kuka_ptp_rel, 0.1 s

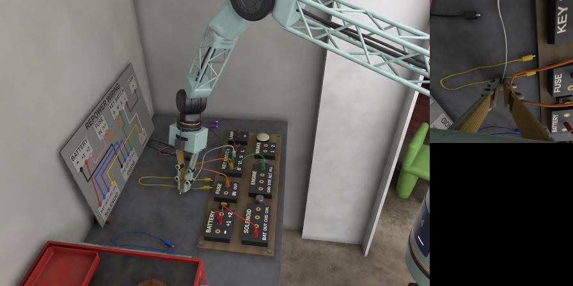R joints 23 69 83 33 32 60, 883 -256 29, 12 26 -96, -93 37 -1, 13. Torso joints 332. Base. Camera 528 738 1027, 17 -77 -61, -98 -18 -6

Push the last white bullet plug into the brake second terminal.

PTP_REL {A1 0.31, A2 -0.70, A3 -0.56, A4 -1.01, A5 1.25, A6 0.87}
GRIP(0.5)
